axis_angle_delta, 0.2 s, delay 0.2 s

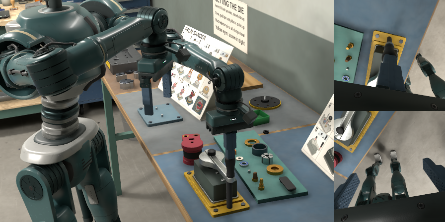R 392 -140 329, 0 0 -100, 0 -100 0, 110. L 564 -94 181, 0 0 -100, -77 -63 0, 0. Base. Camera 914 -1287 832, -37 84 -39, 92 38 -6

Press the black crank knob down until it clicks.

right position: 0.0 0.0 0.0
left position: -0.2 0.1 -0.7; rotation: 0.31 0.88 0.36 0.1
base: 0.0 0.0 0.0
